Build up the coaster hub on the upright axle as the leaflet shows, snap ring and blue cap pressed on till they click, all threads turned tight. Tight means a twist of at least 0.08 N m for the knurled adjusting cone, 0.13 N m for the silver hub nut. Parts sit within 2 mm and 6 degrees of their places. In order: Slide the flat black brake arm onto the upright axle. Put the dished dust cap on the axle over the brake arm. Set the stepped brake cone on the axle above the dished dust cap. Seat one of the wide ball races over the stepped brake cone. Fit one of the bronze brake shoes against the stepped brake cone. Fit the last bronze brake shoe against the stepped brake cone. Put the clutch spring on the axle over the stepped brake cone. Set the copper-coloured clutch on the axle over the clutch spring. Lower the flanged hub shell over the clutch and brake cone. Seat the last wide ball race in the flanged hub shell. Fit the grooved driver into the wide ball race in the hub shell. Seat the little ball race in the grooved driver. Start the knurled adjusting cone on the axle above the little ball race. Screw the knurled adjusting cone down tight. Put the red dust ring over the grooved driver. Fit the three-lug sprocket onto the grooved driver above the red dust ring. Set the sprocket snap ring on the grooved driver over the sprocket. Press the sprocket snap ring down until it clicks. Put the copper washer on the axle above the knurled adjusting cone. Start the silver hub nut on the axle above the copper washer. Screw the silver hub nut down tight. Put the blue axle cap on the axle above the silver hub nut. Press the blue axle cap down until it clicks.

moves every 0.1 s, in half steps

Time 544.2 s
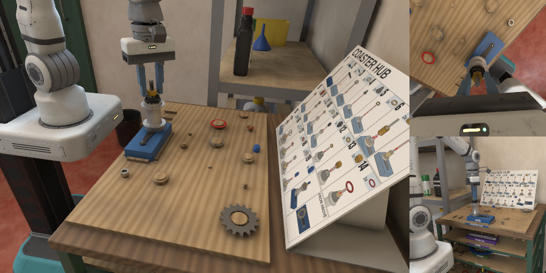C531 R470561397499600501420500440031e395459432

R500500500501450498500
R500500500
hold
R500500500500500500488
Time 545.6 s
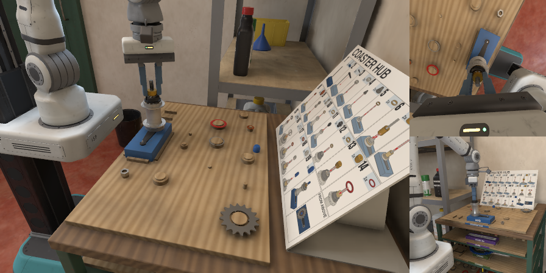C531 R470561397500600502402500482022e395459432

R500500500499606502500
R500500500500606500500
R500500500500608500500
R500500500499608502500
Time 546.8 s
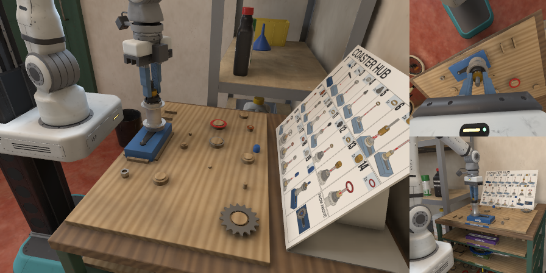C531 R470561397500600501562500578022e395459432

R499500502500608500500
R499500502500606500500
R499500502502606501500
R499500502502608501500
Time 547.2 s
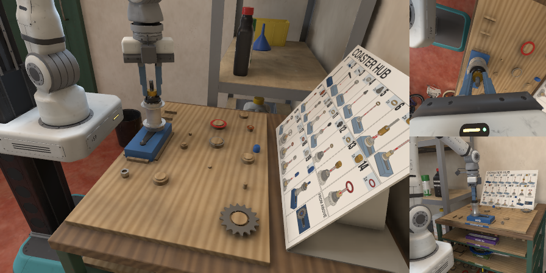C531 R470561397500600501600500509022e395459432

R499500502500608500500
R499500502499608502500
R500500500502608501500
R500500500502606501500
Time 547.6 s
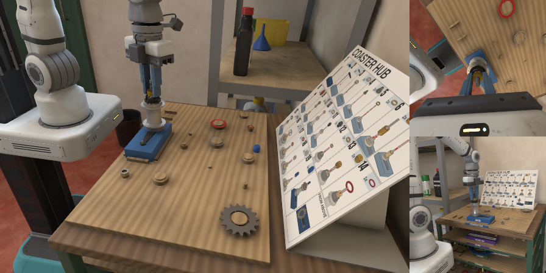C531 R470561397500600501575501434022e395459432

R500500500500606500500
R500500500499608502500
R500500500500608500500
R500500500500590500500
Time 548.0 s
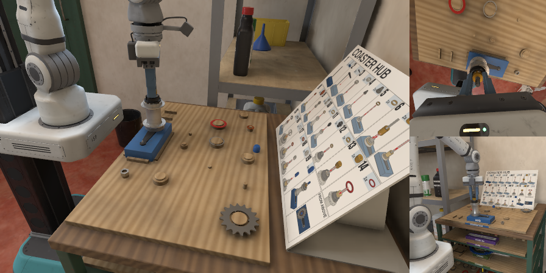C531 R470561397500600501504501400022e395459432

R500500500500548500500
R500500500500514500500
hold
hold
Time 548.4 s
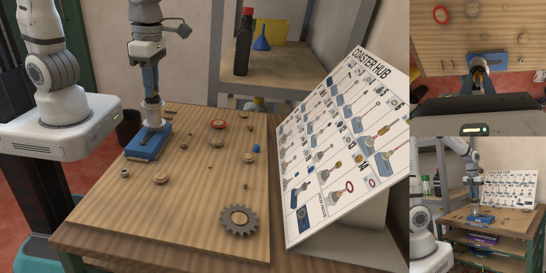C531 R470561397500600501483501402022e395459432

R500500500500500500510
R500500500500500500508
hold
hold
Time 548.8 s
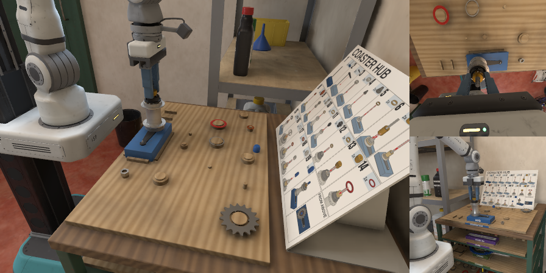C531 R470561397500600501482501402030e395459432

R500500500500484500500
R500500500500442500500
R500500500500408500500
R500500500500394500500
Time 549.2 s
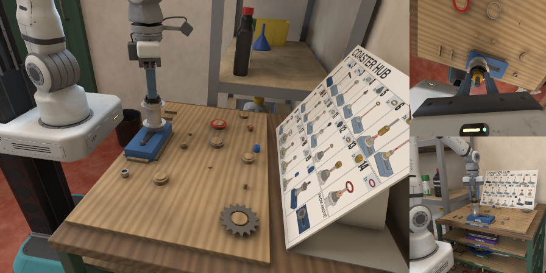C531 R470562397499600501531501405030e395459432

R500500500500392500500
R500500500500394500500
R500498500500394500500
R500498500500392500500
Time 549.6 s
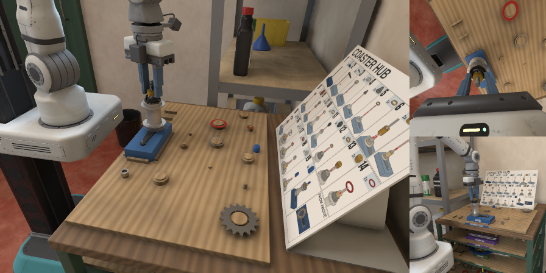C531 R470561397499600501590501457030e395459432

R500500500500392500500
R500500500500394500500
R500500500502394501500
R498500499502394501500
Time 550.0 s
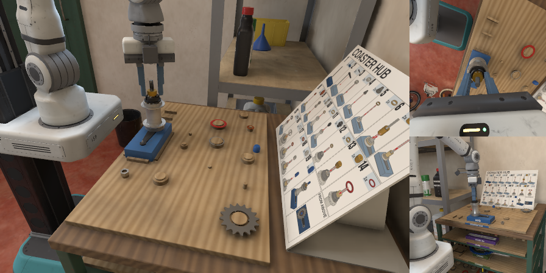C531 R470561397499600501594501535030e396459432

R500500500501394498500
R499500502501392498500
R499500502500392500500
R500500500500394500500
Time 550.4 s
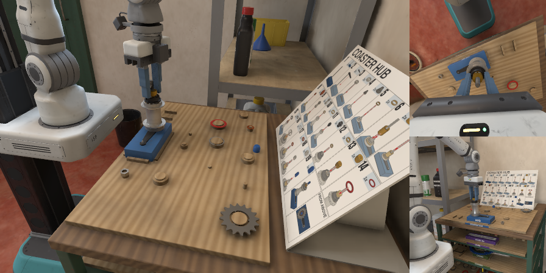C531 R470562397499600501539499592030e395459432

R501500498500394500500
R500500500500392500500
R500500500500392500500
R500498500501394498500
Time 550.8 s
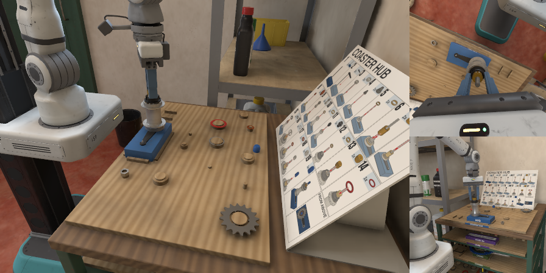C531 R470562397499600501461499592030e396459432

R500498500501394498500
R500500500498394499500
R500500500498392499500
R500500500500392500500
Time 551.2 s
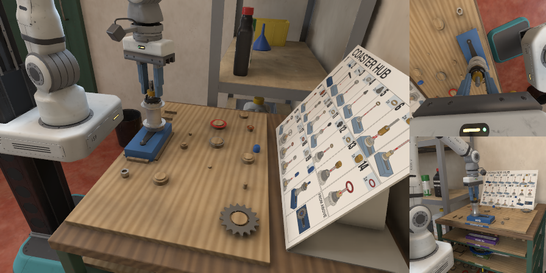C531 R470561397500600501406499535030e395459432

R498500499500394500500
R500500500500394500500
R500500500500394500500
R500500500500392500500
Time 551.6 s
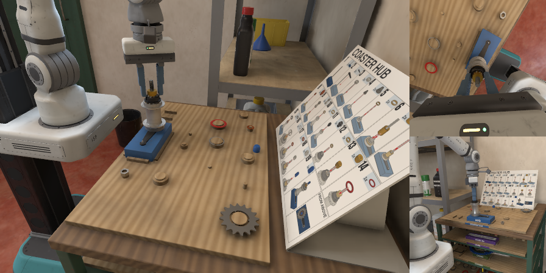C531 R470562397499600501410500457030e395459432

R500500500501410498500
R500498500501452498500
R500500500500486500500
R500500500
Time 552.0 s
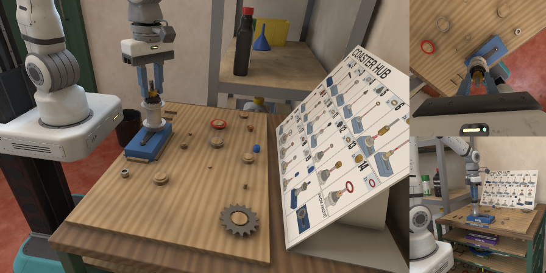C531 R470562397500600501428501431030e395459432

R500500500500500500488
hold
hold
hold
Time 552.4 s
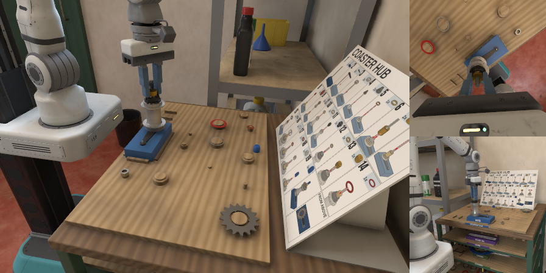C531 R470562397500600501428501431023e395459432

hold
hold
R500500500500516500494
R500500500500558500500
R500500500500592500500
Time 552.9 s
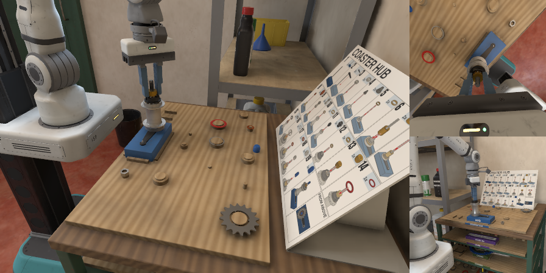C531 R470562397500600501411501454022e395459432

R500500500500604500500
R500500500499604502500
R500500500500604503500
R500500500502606501500
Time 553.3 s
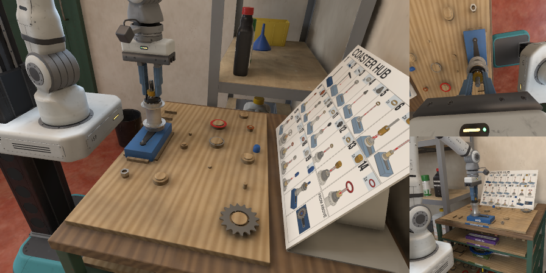C531 R470562397500600501405499531022e395459432

R500500500500606500500
R498500499500606500500
R498500499500606500500
R498500499499606502500
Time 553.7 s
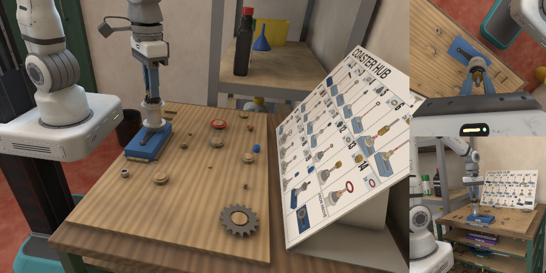C531 R470562397500600501456499590022e395459432

R498500499500606503500
R498500499502606501500
R498500499500606500500
R500500500500606500500
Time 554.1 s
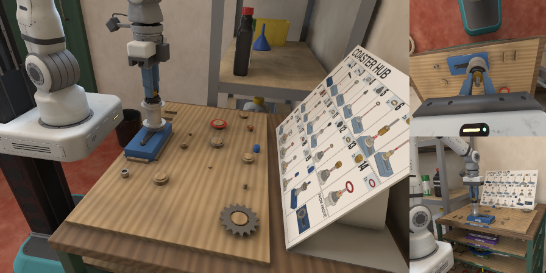C531 R470562397500600501534499594022e395459432

R500500500500604500500
R499500502500604500500
R499500502500606500500
R499500502502606501500
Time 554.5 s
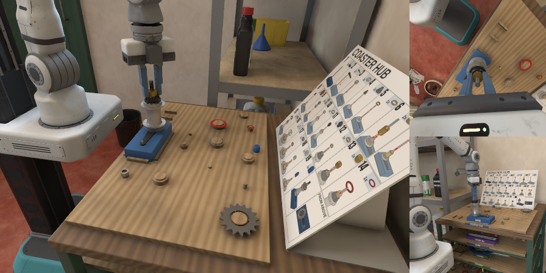C531 R470562397500600501591500542022e395459432

R499500502502606501500
R499500502500606500500
R499500502499606502500
R499500502502606501500
